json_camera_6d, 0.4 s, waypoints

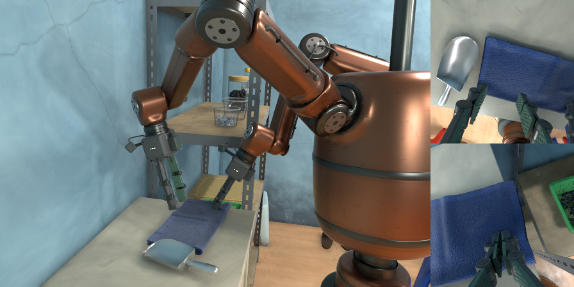R 6 196 1137, -47 82 33, 27 -22 94, 3. L -104 147 937, 27 95 15, 28 -22 93, 54. Camera 1296, 4 -97 -24
{"right": {"position": [0.006, 0.196, 1.137], "rotation": [-0.838, -0.533, 0.115, 0.270, -0.222, 0.937], "gripper": 0.003}, "left": {"position": [-0.104, 0.147, 0.937], "rotation": [-0.924, 0.207, 0.323, 0.276, -0.225, 0.934], "gripper": 0.054}}

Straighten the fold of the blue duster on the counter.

{"right": {"position": [0.006, 0.193, 1.135], "rotation": [-0.838, -0.533, 0.116, 0.270, -0.221, 0.937], "gripper": 0.005}, "left": {"position": [-0.104, 0.147, 0.937], "rotation": [-0.924, 0.207, 0.323, 0.276, -0.225, 0.934], "gripper": 0.054}}
